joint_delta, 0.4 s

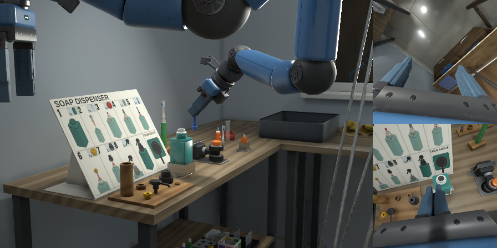R joints 68 -4 106 26 -66 142, 337 -604 214, 59 -37 -72, -54 -84 -1, 8. L joints -12 40 75 0 -115 12, 632 94 333, 0 0 -100, 0 100 0, 94. Torso joints 845. Base. Camera 383 767 386, -2 -99 -15, -100 2 0

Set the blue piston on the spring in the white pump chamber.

R520511507498477500492 B500500500
